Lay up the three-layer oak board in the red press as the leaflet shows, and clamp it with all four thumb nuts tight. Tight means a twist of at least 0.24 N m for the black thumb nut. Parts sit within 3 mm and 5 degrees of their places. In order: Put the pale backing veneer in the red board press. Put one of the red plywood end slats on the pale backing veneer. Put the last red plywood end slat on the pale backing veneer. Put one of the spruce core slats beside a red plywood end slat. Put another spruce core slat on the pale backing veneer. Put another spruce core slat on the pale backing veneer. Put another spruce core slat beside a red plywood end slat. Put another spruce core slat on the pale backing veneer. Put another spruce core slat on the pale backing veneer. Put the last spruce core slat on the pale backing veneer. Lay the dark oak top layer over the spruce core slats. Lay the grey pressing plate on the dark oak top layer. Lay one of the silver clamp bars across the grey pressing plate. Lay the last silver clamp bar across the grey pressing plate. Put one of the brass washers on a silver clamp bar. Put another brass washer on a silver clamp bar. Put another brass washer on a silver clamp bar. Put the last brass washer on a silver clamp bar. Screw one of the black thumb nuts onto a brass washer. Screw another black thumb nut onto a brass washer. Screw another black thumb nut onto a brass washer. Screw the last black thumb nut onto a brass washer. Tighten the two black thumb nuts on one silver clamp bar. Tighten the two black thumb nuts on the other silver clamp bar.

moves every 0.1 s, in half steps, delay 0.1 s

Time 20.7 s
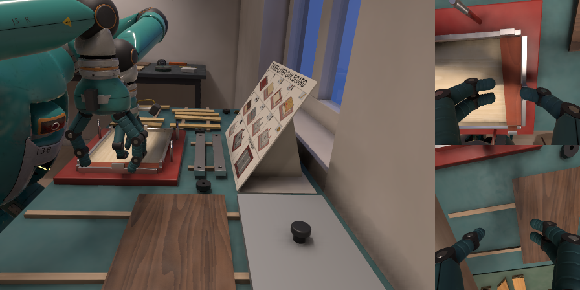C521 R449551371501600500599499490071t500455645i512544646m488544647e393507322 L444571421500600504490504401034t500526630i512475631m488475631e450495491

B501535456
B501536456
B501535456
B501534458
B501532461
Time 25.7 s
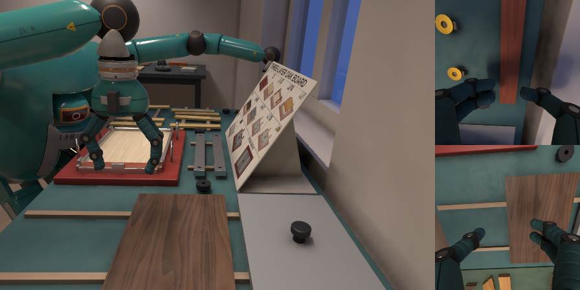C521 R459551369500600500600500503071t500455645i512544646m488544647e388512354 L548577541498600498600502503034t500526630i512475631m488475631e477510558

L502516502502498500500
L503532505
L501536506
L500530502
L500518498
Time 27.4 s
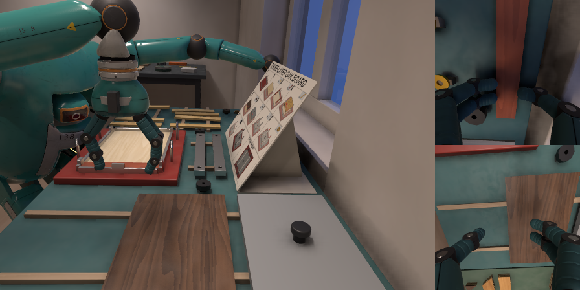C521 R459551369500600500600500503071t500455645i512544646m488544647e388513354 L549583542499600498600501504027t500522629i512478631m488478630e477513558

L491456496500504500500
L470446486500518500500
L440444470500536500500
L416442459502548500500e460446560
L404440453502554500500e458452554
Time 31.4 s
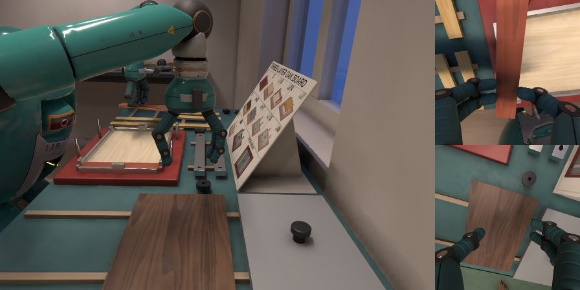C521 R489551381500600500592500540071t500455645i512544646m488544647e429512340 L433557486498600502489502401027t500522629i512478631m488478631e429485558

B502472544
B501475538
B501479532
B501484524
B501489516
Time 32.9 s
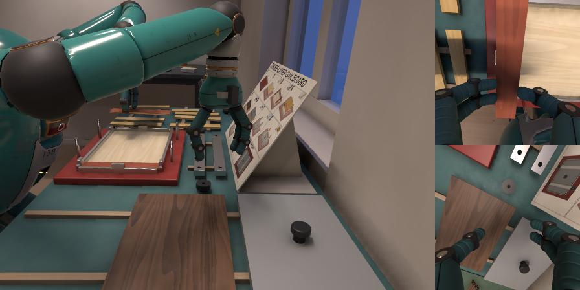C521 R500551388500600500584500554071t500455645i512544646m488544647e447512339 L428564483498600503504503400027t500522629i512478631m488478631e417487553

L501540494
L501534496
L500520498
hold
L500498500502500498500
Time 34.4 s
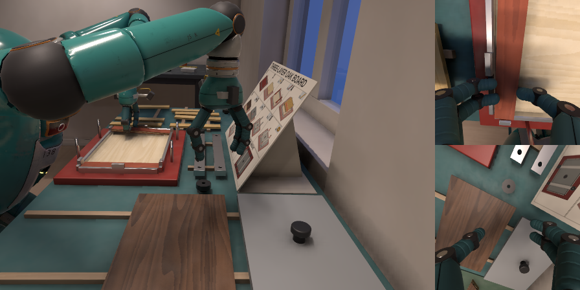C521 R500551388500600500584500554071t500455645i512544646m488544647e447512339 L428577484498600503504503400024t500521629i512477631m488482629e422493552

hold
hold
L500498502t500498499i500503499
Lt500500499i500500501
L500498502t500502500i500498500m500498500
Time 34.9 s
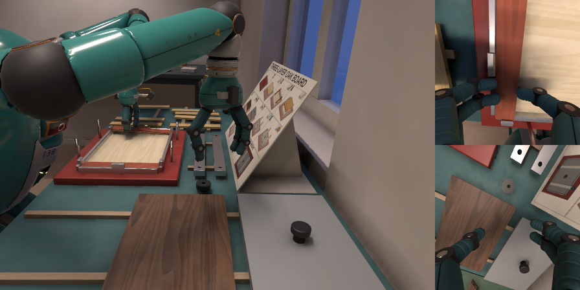C521 R500551388500600500584500554071t500455645i512544646m488544647e447512339 L428576484498600503505503400024t500522630i512478631m488483629e421493552

L500492502t500503500i500496500m500496500
L500472502t500503500i500497500
L501458512m500496501
L507474552i500500499m500497501
L511500592500500498500t500501500m500497501e416516575
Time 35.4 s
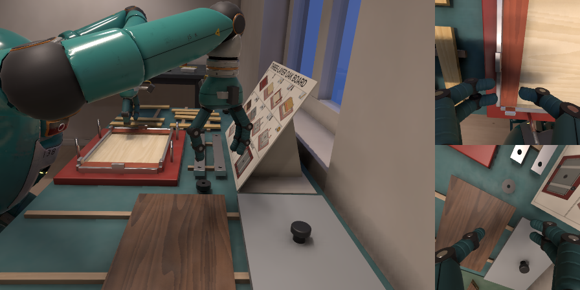C521 R500551388500600500584500554071t500455645i512544646m488544647e447512339 L429570489498600503505503400032t500525629i512475631m488478629e414491558

L513514610499500496500m500498501e399528581
L515518607499500496500e400530566
L512518587
L509512561502500498500
L505506532
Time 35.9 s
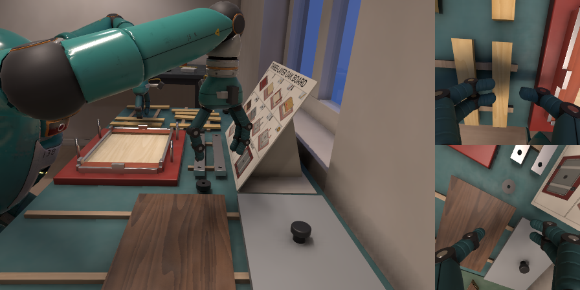C521 R500551388500600500584500554071t500455645i512544646m488544647e447513339 L432574514501600502505501400033t500525629i512475630m488476630e391498574

L500502508
hold
hold
hold
hold
L502516498
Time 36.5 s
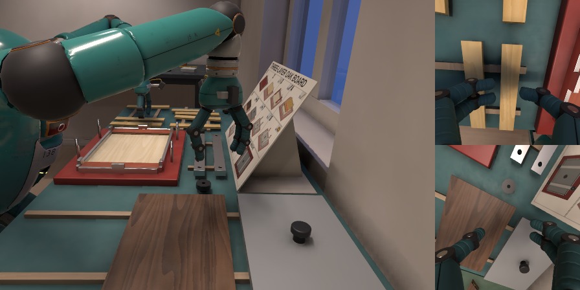C521 R500551388500600500584500554071t500455645i512544646m488544647e447513339 L432575515501600502505502400033t500525629i512475630m488476630e390498574

L501532494
L501536496
L500530498
L500516500
L500506500
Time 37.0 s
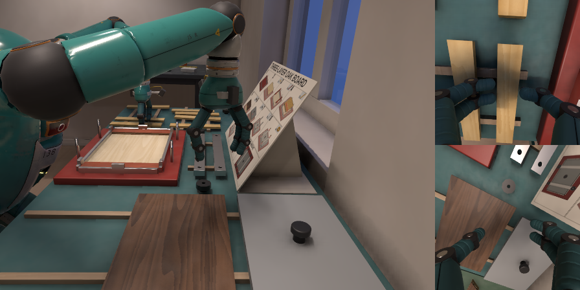C521 R500551388500600500584500554071t500455645i512544646m488544647e447513339 L432582515501600502505502400033t500525629i512475630m488476630e394500574

hold
hold
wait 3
L498498500
hold
L500500500
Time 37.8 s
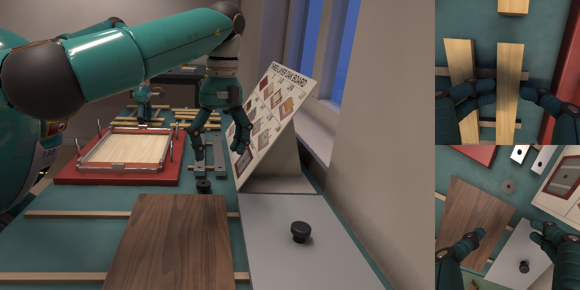C521 R500551388500600500584500554071t500455645i512544646m488544647e447513339 L432582515501600502505502400033t500525629i512475630m488476630e393500574

hold
hold
hold
L500502500
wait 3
Lt500495500i500505500m500505500
hold
Lt500495500i500505500
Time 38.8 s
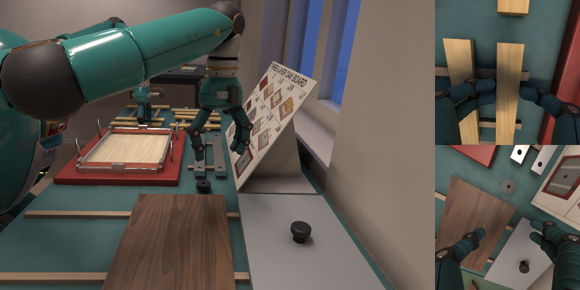C521 R500551388500600500584500554071t500455645i512544646m488544647e447513339 L432582515501600502505502400029t500524629i512477630m488478631e394500574

Lt500500499i500500499m500501500
Lt500498498i500501499m500502499
Lm500503498
L500496500t500497499i500502500
L500488500m500503499
L500476498i500502499
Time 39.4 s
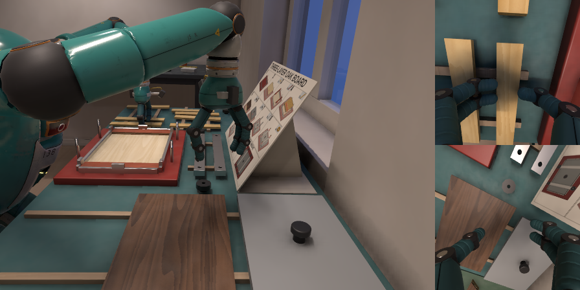C521 R500551388500600500584500554071t500455645i512544646m488544647e447513339 L432580515501600502505502400027t500523629i512479630m488479630e393500574

L499464496t500496499i500503499m500504499
L504454479i500504499
L510448451t500495498m500505499e538472478
L513446426500502500500e563460458
L515442409t500494497i500504498m500505498e576454443
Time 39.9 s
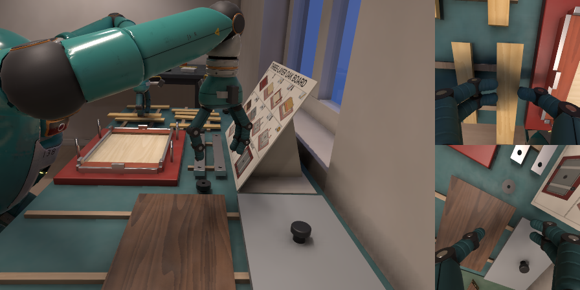C521 R500551388500600500584500554071t500455645i512544646m488544647e447512339 L434568505502600502504502400027t500523630i512479631m488479631e400494569

L517446398e582454431
L518458392e583458419
L519472388e581466409
L519482386e575474402
L518494384498500500500e570482395
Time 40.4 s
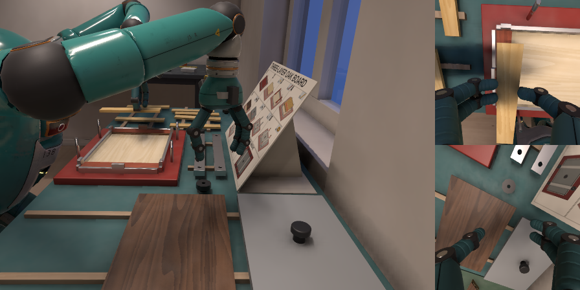C521 R500551388500600500584500554071t500455645i512544646m488544647e447513339 L439558475501600503504503400027t500523630i512479630m488479631e422483545

L521506385e563492393
L519520388e556502390
L519530388e548510390
L518540392
L517548398
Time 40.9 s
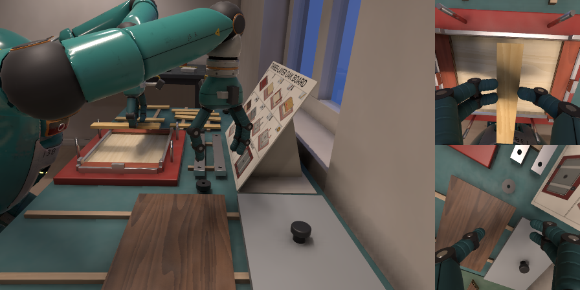C521 R500551388500600500584500554071t500455645i512544646m488544647e447513339 L444564443501600502504502400027t500523630i512479630m488479631e437485513

L516548413
L513538436
L508524461
L503510485
hold
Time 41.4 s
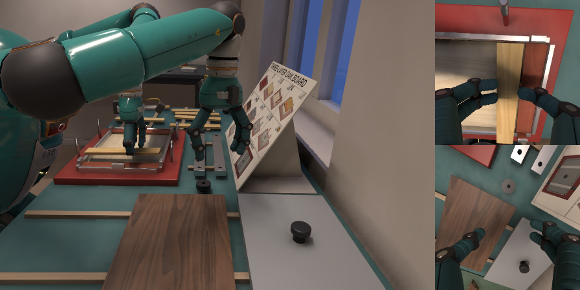C521 R500551388500600500584500554071t500455645i512544646m488544647e447512339 L447573428501600502504502400027t500523630i512479630m488479631e441491498

hold
L502514502498500502500
L506526499499498504500
L505524493
L501512487
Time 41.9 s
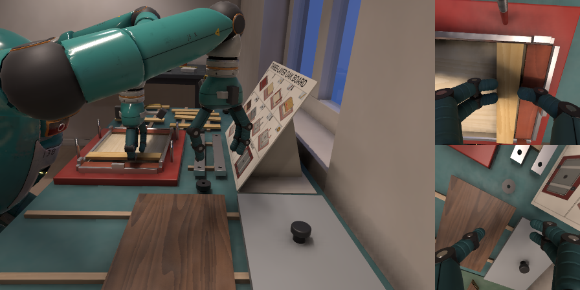C521 R500551388500600500584500554071t500455645i512544646m488544647e447513339 L447577428500600502505502400027t500523630i512479630m488479631e443494497

hold
L500502498
hold
hold
Lt500496499m500504499
L500498500t500499500i500501500m500501500
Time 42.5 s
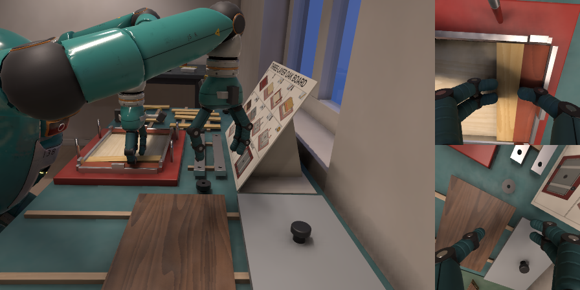C521 R500551388500600500584500554071t500455645i512544646m488544647e447512339 L447577427500600501505501400027t500523630i512479630m488479631e443495496

L500496500t500501500i500499500m500499500
L500492500t500502500i500497500m500497500
L500474502t500503500e493480504
L501456512m500497500
L497462552
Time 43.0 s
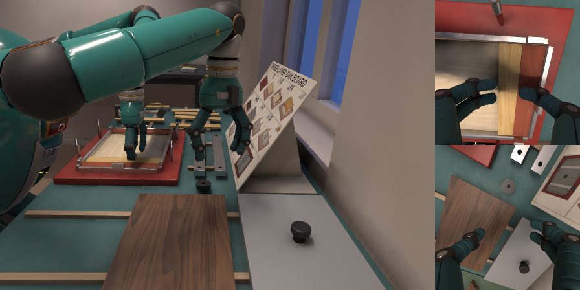C521 R500551388500600500584500554071t500455645i512544646m488544647e447513339 L447572428500600501505501400032t500525630i512476630m488476631e441491498

L495482593
L498494615500500502500
L503498618i500499500e474494610
L509500617e466496609
L516500615e461504604
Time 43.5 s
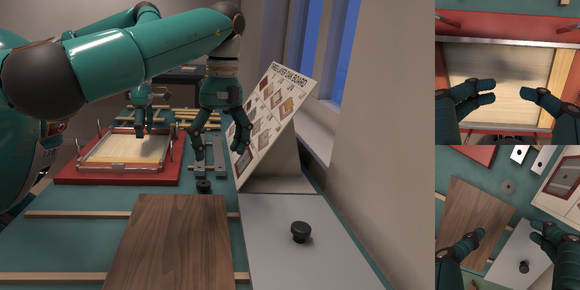C521 R500551388500600500584500554071t500455645i512544646m488544647e447512339 L448569460499600501505501400034t500526630i512476630m488475631e435488527

L524500613e457508595
L530502614e452512590
L536502611e452516580
L541504608e453518569
L549510606e461520555
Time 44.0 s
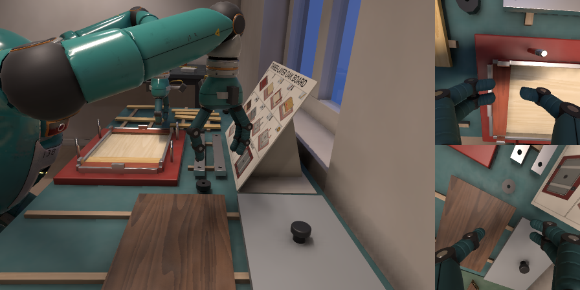C521 R500551388500600500584500554071t500455645i512544646m488544647e447513339 L456570488499600501505501400034t500526630i512475630m488475631e422492551

L555514603e468518542
L559516596e478518529
L562516587
L552514571
L538510551
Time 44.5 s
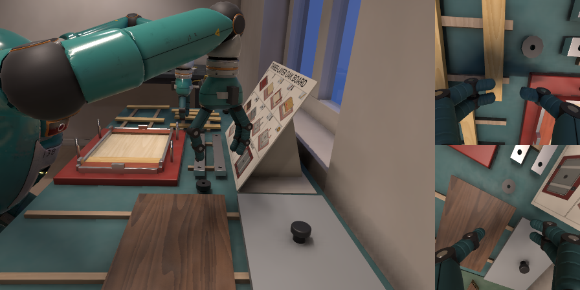C521 R500551388500600500584500554071t500455645i512544646m488544647e447512339 L472574513498600501505501400034t500526630i512475630m488475631e417498559

L520506526
hold
hold
hold
hold
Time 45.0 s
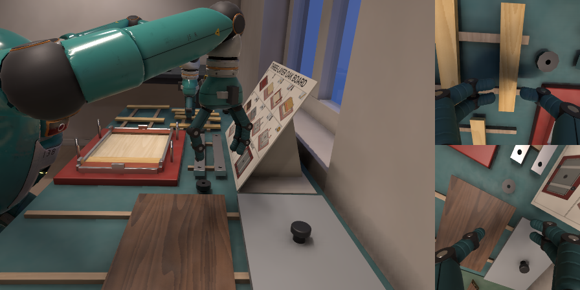C521 R500551388500600500584500554071t500455645i512544646m488544647e447512339 L474575517499600501505502400034t500526630i512475630m488475631e417499560

L500516500
L500532500
L500536500
L500532498
L500518500
